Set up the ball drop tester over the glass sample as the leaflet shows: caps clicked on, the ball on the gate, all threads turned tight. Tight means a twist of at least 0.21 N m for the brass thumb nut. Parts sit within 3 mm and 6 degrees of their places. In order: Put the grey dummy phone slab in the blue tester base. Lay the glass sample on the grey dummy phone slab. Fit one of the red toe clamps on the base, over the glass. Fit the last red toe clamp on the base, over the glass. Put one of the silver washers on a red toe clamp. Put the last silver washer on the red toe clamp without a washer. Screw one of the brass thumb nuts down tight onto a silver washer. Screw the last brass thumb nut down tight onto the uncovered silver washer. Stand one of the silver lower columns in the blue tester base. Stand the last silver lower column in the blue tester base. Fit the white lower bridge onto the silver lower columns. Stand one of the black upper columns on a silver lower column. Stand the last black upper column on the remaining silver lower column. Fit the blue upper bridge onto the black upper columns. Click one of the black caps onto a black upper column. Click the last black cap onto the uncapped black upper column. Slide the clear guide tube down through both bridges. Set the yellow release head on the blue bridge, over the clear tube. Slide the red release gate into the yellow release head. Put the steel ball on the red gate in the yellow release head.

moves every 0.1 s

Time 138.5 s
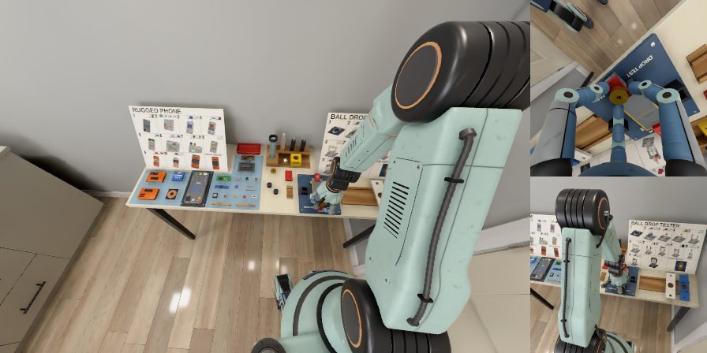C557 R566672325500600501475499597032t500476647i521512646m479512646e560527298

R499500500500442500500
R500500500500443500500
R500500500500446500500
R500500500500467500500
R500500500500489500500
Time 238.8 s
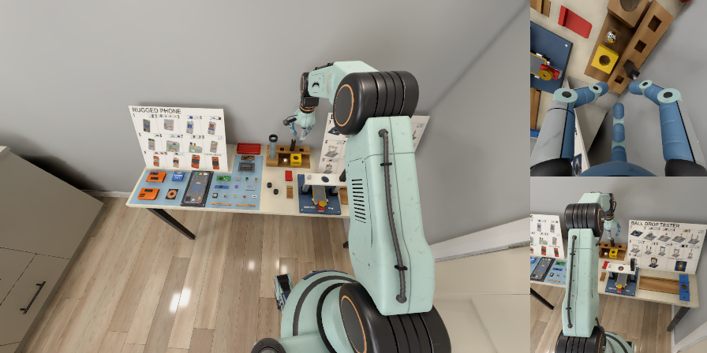C557 R545645402500600508507492599034t500475646i522512646m479512647e550550317

R487519521
R494509510
R499504503
hold
hold
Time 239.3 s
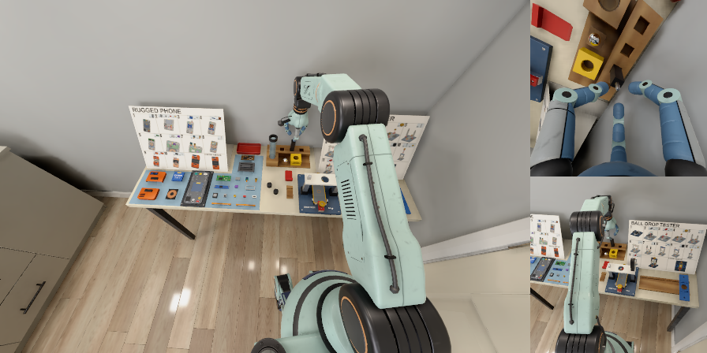C557 R542651407500600508507492599034t500475646i522512646m479512647e548558321

R500508501
R500516501501500501500
R500519500
R500518500
R500515500
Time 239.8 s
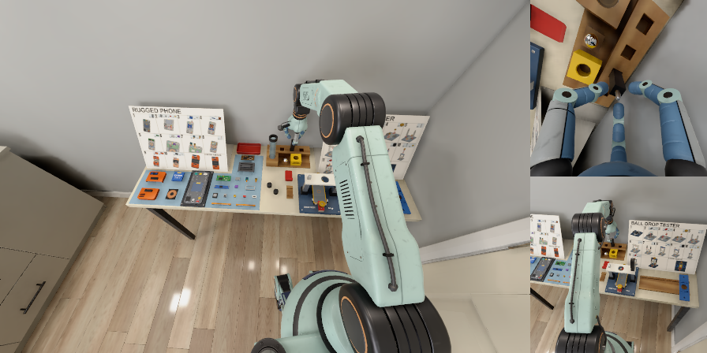C557 R542657407499600509507491599034t500475646i522512646m479512647e548561322

R500512500
R500507500
hold
hold
Rt500504501i496498501m505497500
R500500500
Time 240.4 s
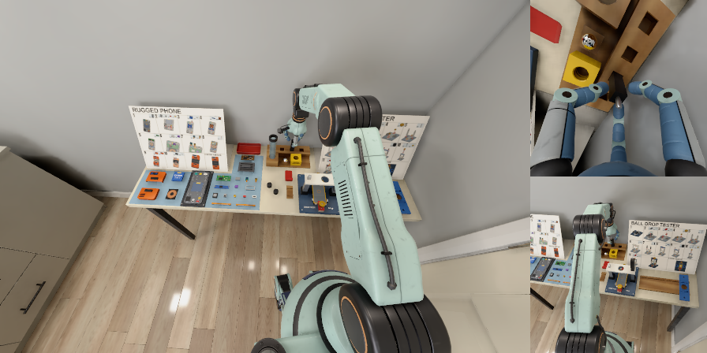C557 R542661408499600509507491599032t500476646i521512647m480512647e548563323

Rt500505500i496498500m505497500
Rt500506500i495497500m505497500
Rt500506500i495497500m505497500
Rt500503500i499499500m501500500
Rt500503498i495497497m506497497
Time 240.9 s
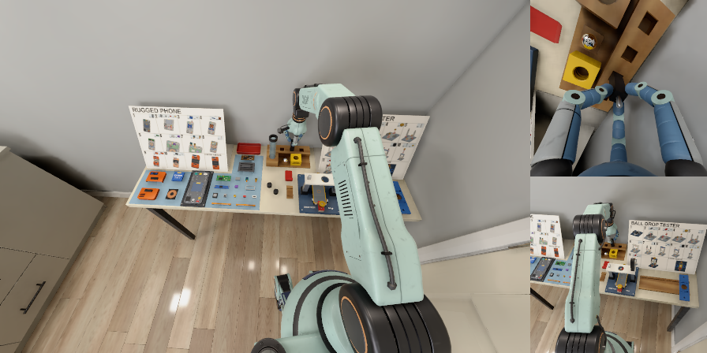C557 R542661408499600509507491599021t500482648i517510648m484509648e548563323

Rt500506496i490494494m510494494
R500500500
R500496500
R500491500i491496496m509496496
R500485500
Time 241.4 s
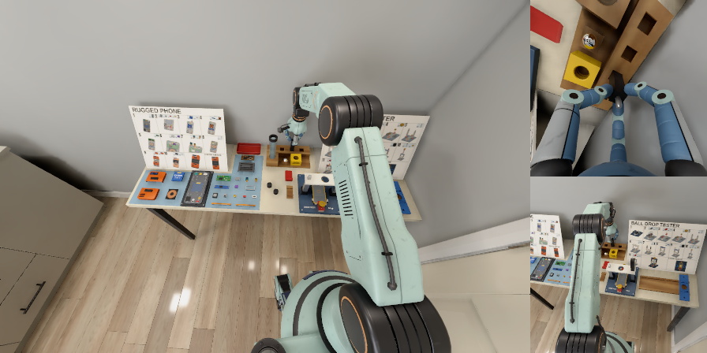C557 R542660408499600509507491599019t500482646i516509647m485508647e548562323

R500479498
R501471490
R502465478
R504461463
R506461450
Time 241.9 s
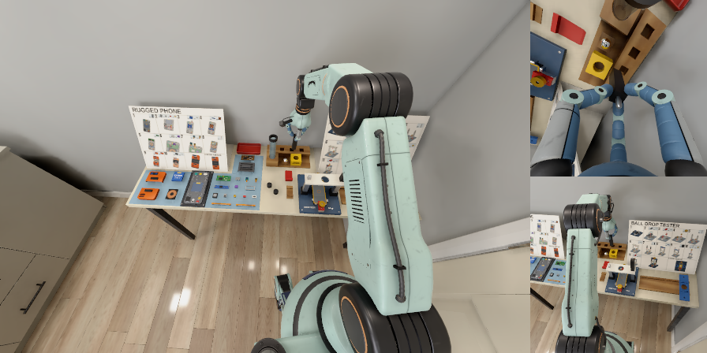C557 R542643398499599510507490599019t500482646i516509647m485508647e549545313

R508463443
R509467440
R509470438
R510473437
R510479438
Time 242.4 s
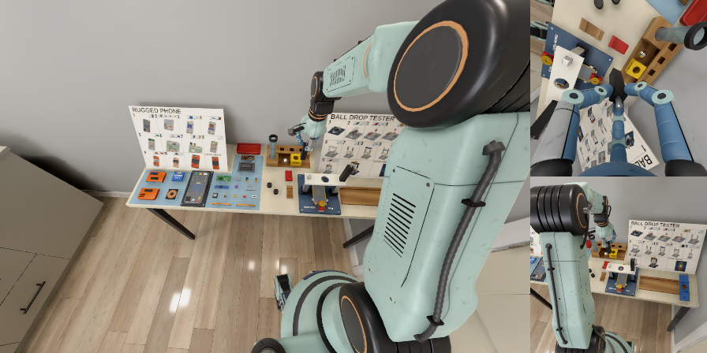C557 R547626365499599511507489599019t500482646i516509647m485508647e552518286

R510485442
R508494455
R506502471
R503504486
hold
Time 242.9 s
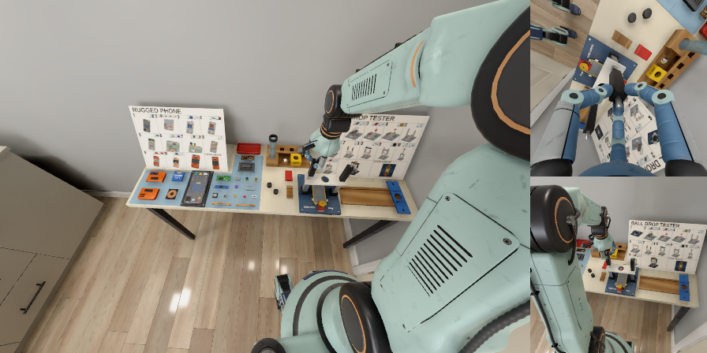C557 R550623345499599510507490599019t500482646i516509647m485508647e553509269

R500500500i490497496
hold
hold
R500503500
R499507500499499499500
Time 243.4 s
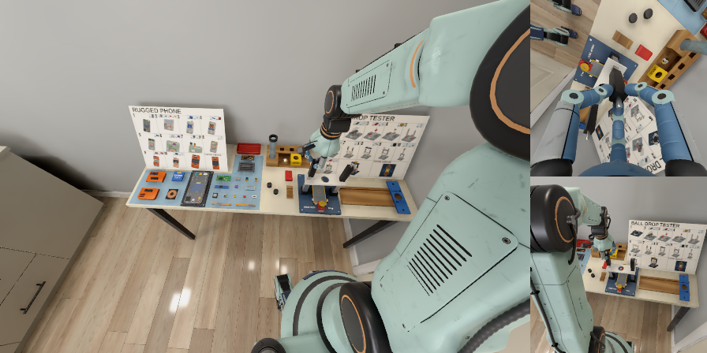C557 R550624344499600509507491599019t500482646i516509647m485508647e553509270

R499508500
R500508501500500500500
R500510500
R500511500
R500508500
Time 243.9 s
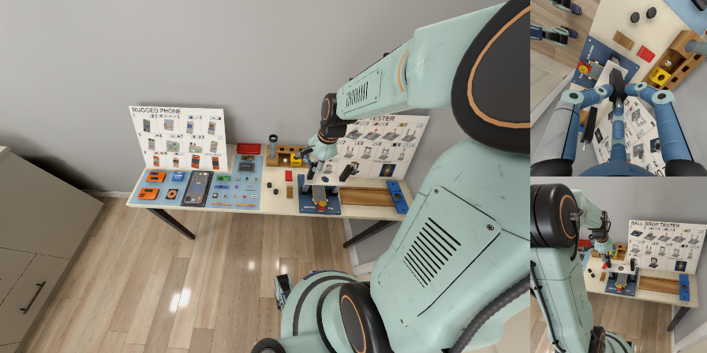C557 R550628345499600509506491599019t500482646i516509647m485508647e553511273

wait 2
Rt500504499i493497497m508498497
Rt500501499i498499499m503499499
Rt500499500i501501500m499500500
Rt500497500i502502500m497501500
Rt500495500i504502500m496503500
Rt500483500i515508499m484510499
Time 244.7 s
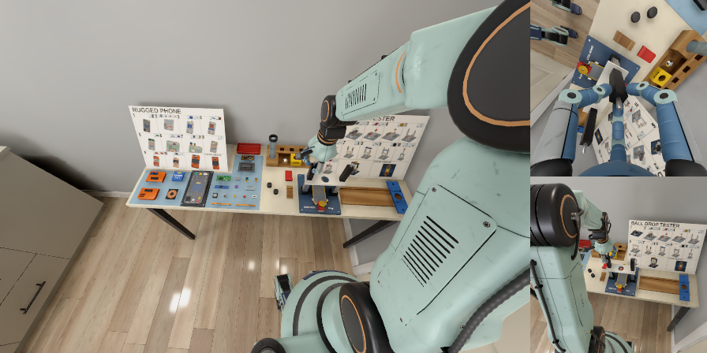C557 R550630345499600509506491599024t500480646i518511647m483509647e553511274

Rt500473501i523513500m476514500
Rm479512500
Rt500487500m488507500
hold
hold
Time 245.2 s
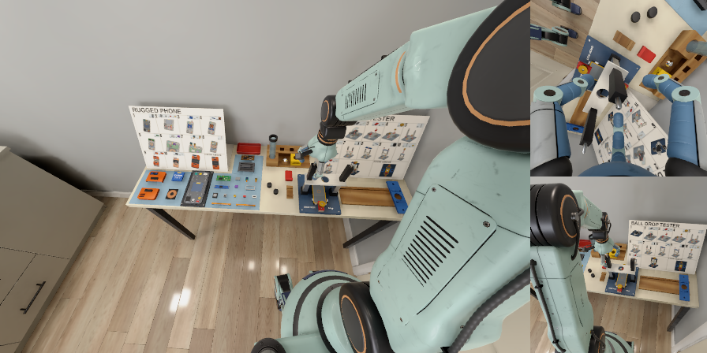C557 R550630345499600509506491599078t500452647i541523647m459523647e553511274

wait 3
R500499500
R500495500
R500490500
R500487500
R500486500
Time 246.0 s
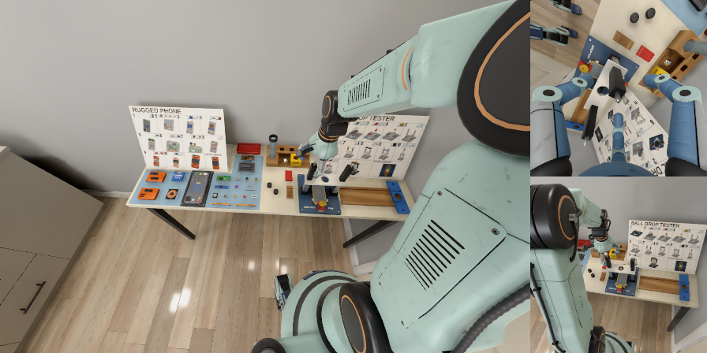C557 R550626345499600509506491599080t500451647i541524647m458524647e553510271

R500485500
R502485499500499500500
R511483497500494499500
R523480496499487499500
R541484493499482498500
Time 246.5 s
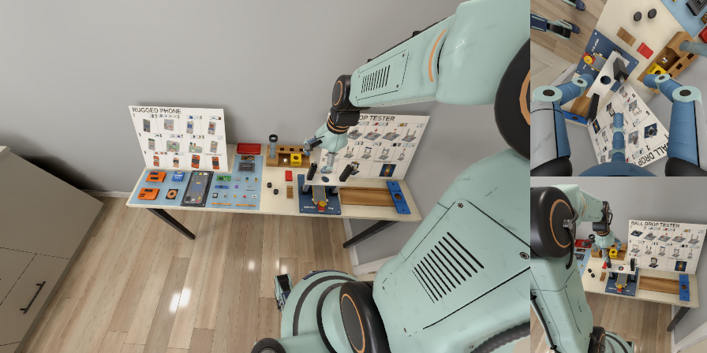C557 R555617343499600509496491600080t500451647i541524647m458524647e555508265

R555491491499479498500
R561501490499477498500
R562509491498476498500
R562516492498476498500
R560520493499477498500
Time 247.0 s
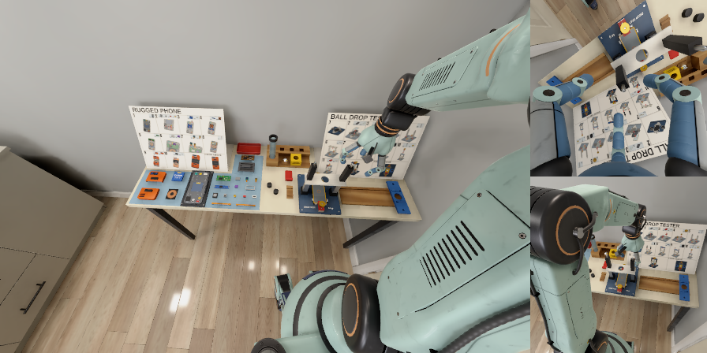C557 R584617339499600506459494591080t500451647i541524647m458524647e561509267

R558525493499477497500
R558530493499476497500
R556533494499477498500
R554535495499477498500
R552538496499477498500
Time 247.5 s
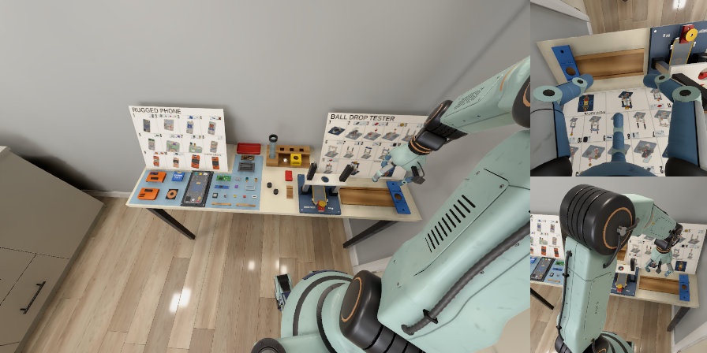C557 R618634334499600504421497561080t500451647i541524647m458524647e577517279

R551541497499477498500
R549544497499478498500
R547545498499480498500
R543546498499480498500
R538545499500481498500
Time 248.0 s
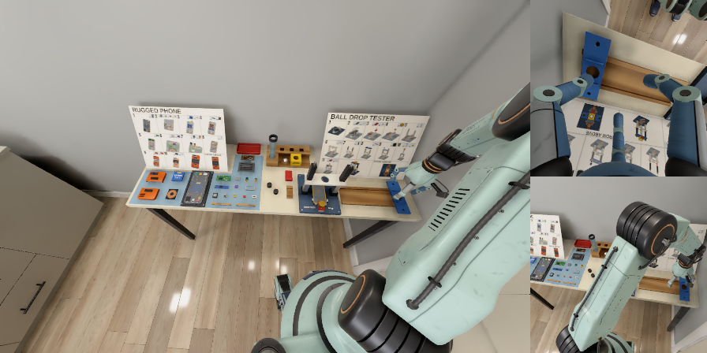C557 R642654332499600501404499528080t500451647i541524647m458524647e598534291

R529538499500485499500
R519528499500489499500
R509515500500493499500
R502505500
hold
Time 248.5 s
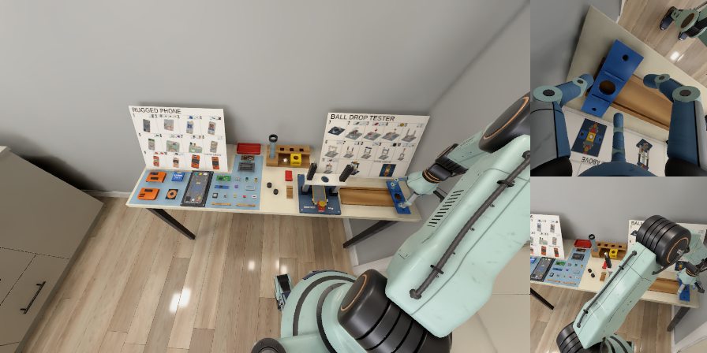C557 R654669332500600500400500506080t500451647i541524647m458524647e607544294

hold
R501508500
R502516500
R502519499500501500500
R501517499
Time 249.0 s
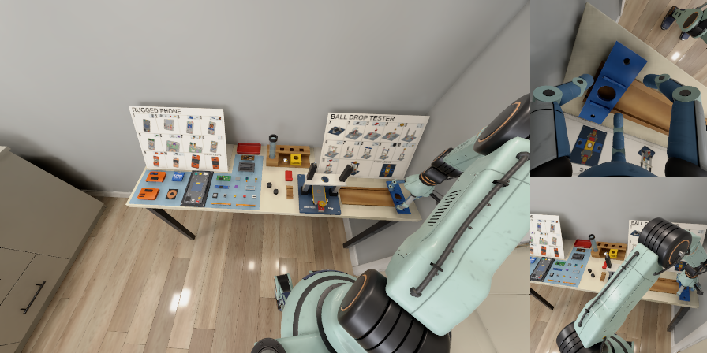C557 R654673332500600500400500506080t500451647i541524647m458524647e608547296

R500514500
R500512500
R500507500
hold
hold
Rt500505500i496498500m504498500
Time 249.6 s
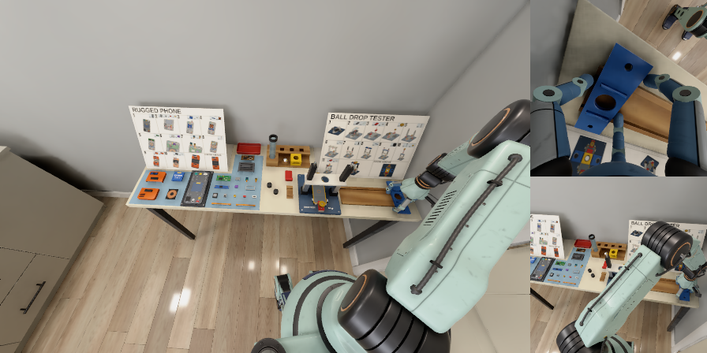C557 R654679332500600501400500507080t500451647i541524647m458524647e610551297

hold
Rt500505500i496497500m505498500
Rt500505500i496497500m505498500
Rt500500499i496497500m504497500
Ri499499500m500499500
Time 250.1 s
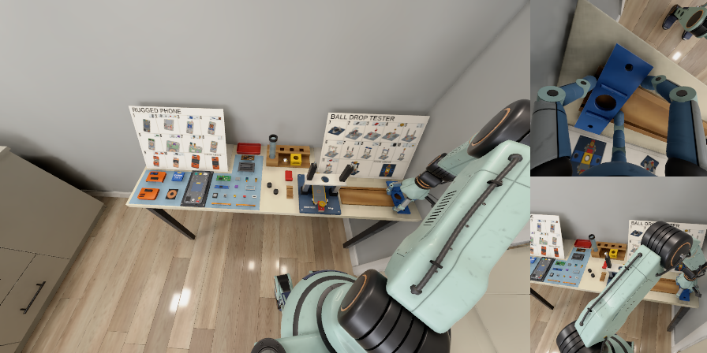C557 R654679332500600501400500507070t500456647i537522647m464522647e610551297

Rt500505499i496498499m503497499
Rt500509499i492495498m508495498
Rt500512498i489493497m512493497
R500498500
R500495500t500512498i493493498m507493498
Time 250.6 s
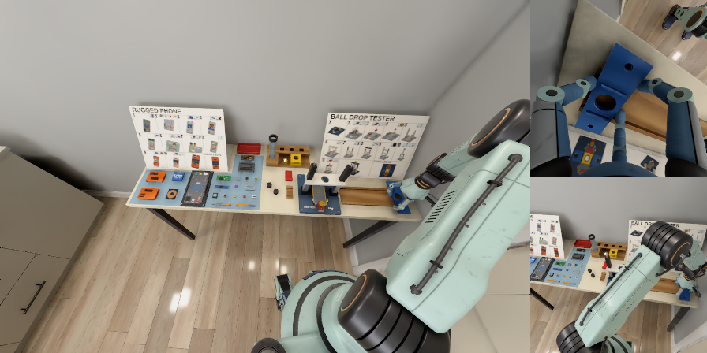C557 R654679332500600501400500507062t500457646i531520646m470520646e610551297

R500491500i496493499m504492498
R498487499501501500500
R490477496501507500500
R479467493500514500500i497492499m503491499
R467459491499519500500
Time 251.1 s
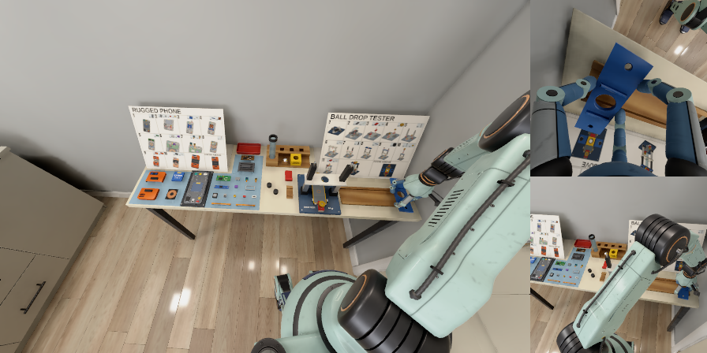C557 R649669330501600501402500518061t500457646i530520646m470520646e604541293

R458454490499521500500
R454452492500523500500
R451453494500524501500
R449455497499525501500i498492499m503491498
R448457499499525501500
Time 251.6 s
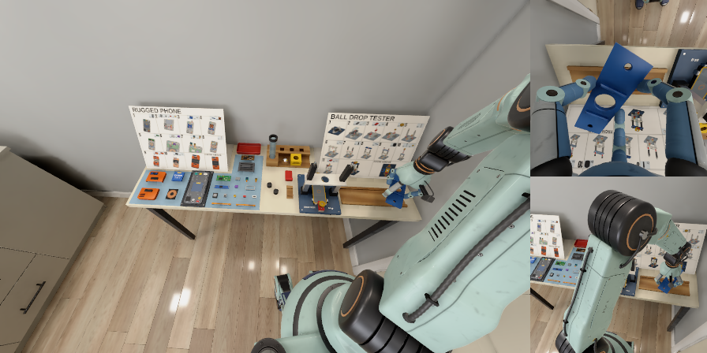C557 R627646327501600501416500554061t500457646i530520646m470520646e582519282

R446459503500526501500
R444461506500526501500i499492499m502491499
R442465509499526501500
R441468513500527501500
R440473518500527501500
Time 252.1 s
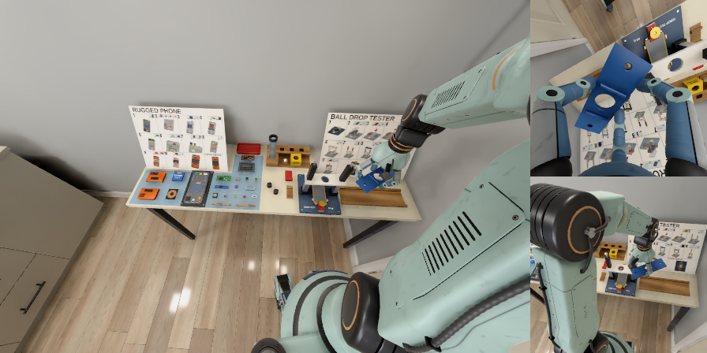C557 R597626330502600501451500587061t500456647i530519646m469519646e563509268

R441478521500526502500
R441485526500525502500
R445492528500524501500
R458502524500520501500
R472508518500515501500
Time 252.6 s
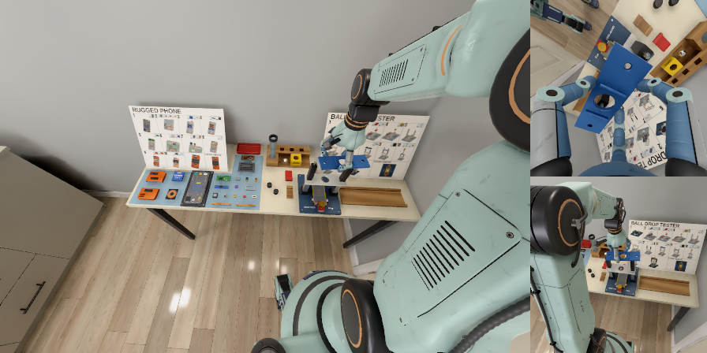C557 R565618343501600501499499600061t500456647i530519646m469519646e557509270

R486507510500508501500
R496502504501503501500
hold
hold
R499503500499499500500
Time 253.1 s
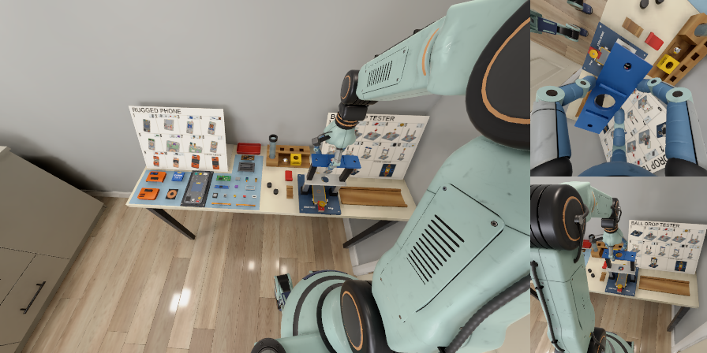C557 R561619346500600501507499600061t500456647i530519646m469519646e556511272

R499506501499499499500
R499507501
R500506500
R500507500
R500509500
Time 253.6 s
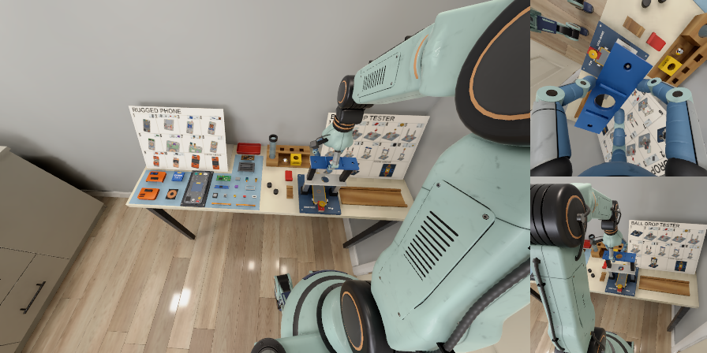C557 R561623346501600500507500600061t500456647i530519646m469519646e556512275

R500509500
R500508500
R500504500
R500501500
hold
hold
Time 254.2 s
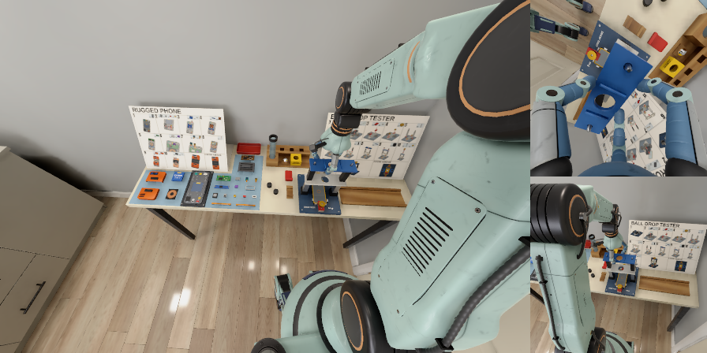C557 R561626346501600500507500600062t500455647i530520646m469520646e556512277

Rt500506499i500496500m501496499
Rt500501500i499500500m501500500
Rt500498500i502501500m498501500
Rt500496500i504502500m496502500
Rt500491500i512505500m488506500
Ri512505500m488505500
Rt500499500m492503500
Ri504501500
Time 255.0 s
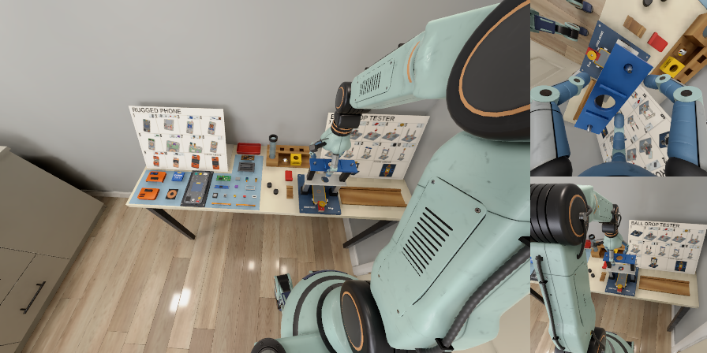C557 R561626346501600500507500600085t500447647i542525646m458525646e556512277

Rt500503500
hold
R500498500
R500494500
R500490500
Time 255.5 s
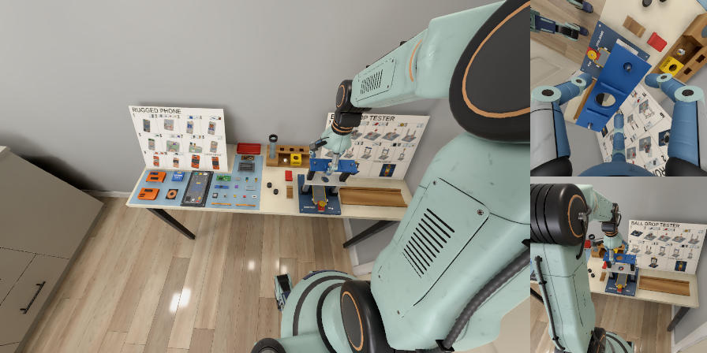C557 R561625346501600500507500600084t500450647i543525646m457525646e556512276

R500487500
R500486500
R500487500
R500491500
hold
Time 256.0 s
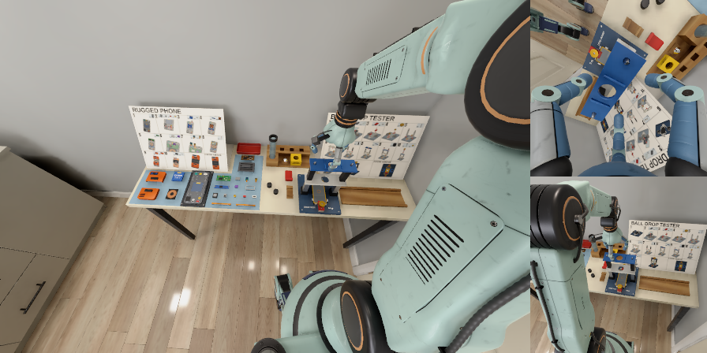C557 R561618346501600500507500600084t500450647i543525646m457525646e556511272

hold
R500500500
hold
R494499503500498500500t500512500i489494501m510494501
R482499508500496500500m510494501
R467502510500494500500t500512500i490494500m510494500
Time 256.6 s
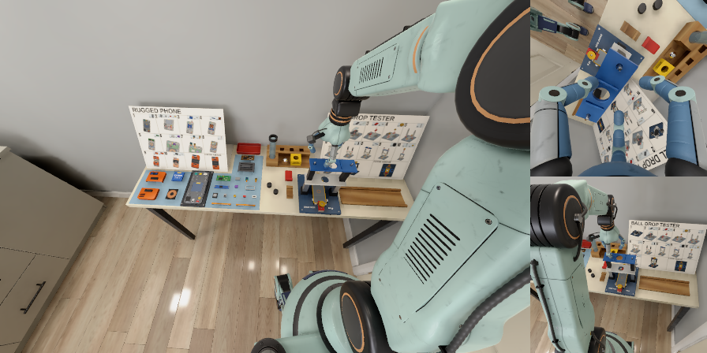C557 R557618348501600500504500600067t500459647i536521647m464521647e555511274

R452507508500492500500t500513500i489494500m511493500
R445516503500490500500t500513500i489494500m511493500
R446527498500490501500t500505500i495497500m505497500
R451538494500491501500t500510497i488493496m512493496
R460547492501492501500t500503500i496498500m504498500
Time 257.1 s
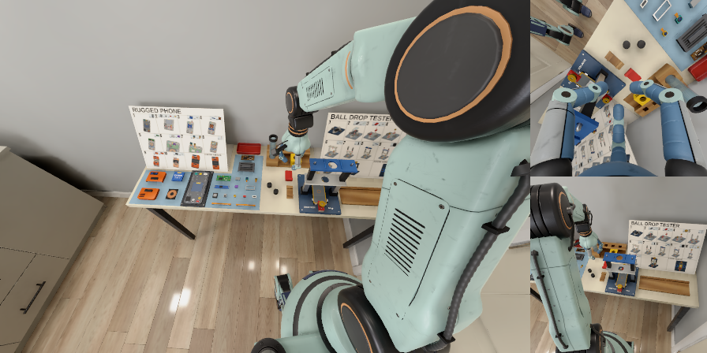C557 R528632349502600500485500599032t500476646i521512645m479512646e546516281

R468555492501492501500t500508497i490494496m510494496
R477559493500493501500t500498501i502501501m499501501
R484561494500494501500t500498501
R490560496501495501500
R495552497501496501500m498501501
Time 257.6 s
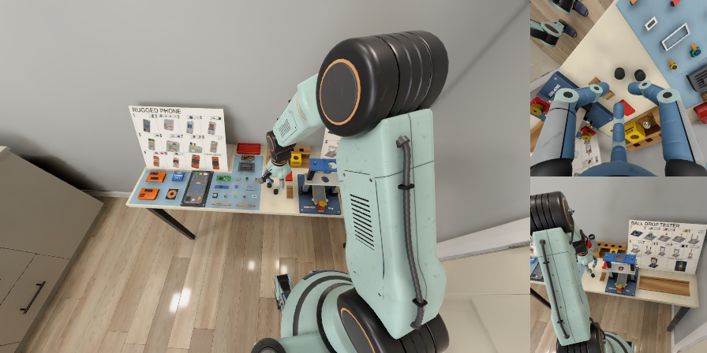C557 R518664346501600501474500596032t500476646i521512646m480512646e536529298

R499540498501497501500
R500525499
hold
R500502500
R501500500
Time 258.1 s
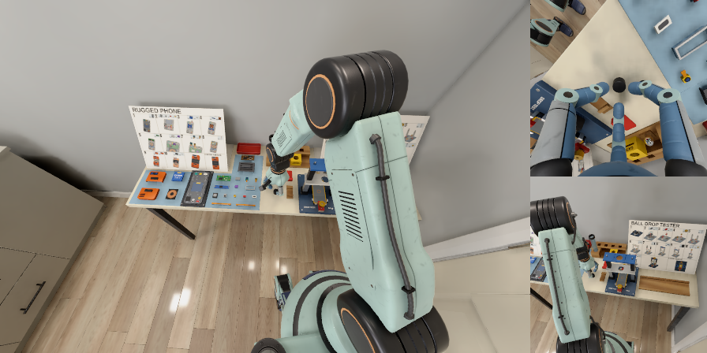C557 R517673346501600501472499596032t500476647i521512646m479512647e533536304

hold
hold
R499508501499500500500
R499515501
R500517501
